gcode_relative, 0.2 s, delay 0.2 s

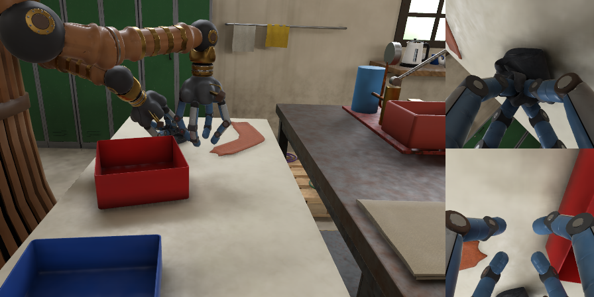R 561 84 103, 0 -1 -100, -99 15 0, 56, tips 0 -38 179, 37 0 179, 0 37 179, -37 0 179. L 399 285 55, 30 65 -70, -1 -73 -68, 11, tips 0 17 177, 17 0 178, -1 -13 177, -15 1 177. Camera 740 -857 442, -11 92 -36, 99 13 3

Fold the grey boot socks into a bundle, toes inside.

T1 G91 G1 X0.0 Y0.0 Z0.0 A0.0 B0.0 C0.0 S109.4
T1 M100 (thumb) 0.0 -11.3 0.0
T1 M100 (index) 11.0 0.0 0.1
T1 M100 (middle) 0.0 11.2 0.0
T1 M100 (ring) -11.1 0.0 0.1
T2 G91 G1 X-2.0 Y-11.0 Z16.3 A0.0 B0.0 C0.0 S31.7
T2 M100 (thumb) 0.0 -1.6 0.0
T2 M100 (index) -1.6 -0.2 0.8
T2 M100 (middle) -0.4 2.4 0.1
T2 M100 (ring) 2.1 0.3 0.1
